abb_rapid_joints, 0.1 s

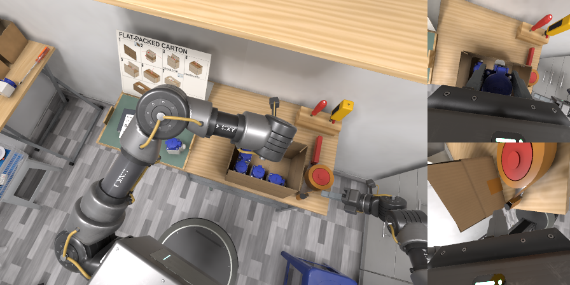R joints 96 46 -127 75 -26 55 -46, 575 -294 128, -9 76 -64, 7 -64 -77, 0. L joints 121 -3 -111 84 -69 8 11, 610 -4 315, 43 0 -90, 22 -97 11, 54. Torso joints 761. Base. Camera 256 17 1046, 29 17 -94, 51 -86 1
T_ROB_R: MoveAbsJ [95.8,46.2,-127.1,74.7,-25.9,55.1,-45.5], vmax, fine, tool0;
T_ROB_R: g_MoveTo 0.0;
T_ROB_L: MoveAbsJ [121.5,-2.8,-110.7,84.1,-69.5,7.8,11.4], vmax, fine, tool0;
T_ROB_L: g_MoveTo 54.4;
Set_torso [761.2];
Set_base [0.0,0.0,0.0];

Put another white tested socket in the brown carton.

T_ROB_R: g_MoveTo 0.3;
T_ROB_L: MoveAbsJ [118.9,-11.5,-112.1,73.1,-69.2,8.4,10.1], vmax, fine, tool0;
T_ROB_L: g_MoveTo 44.5;
Set_base [-0.2,0.0,0.0];
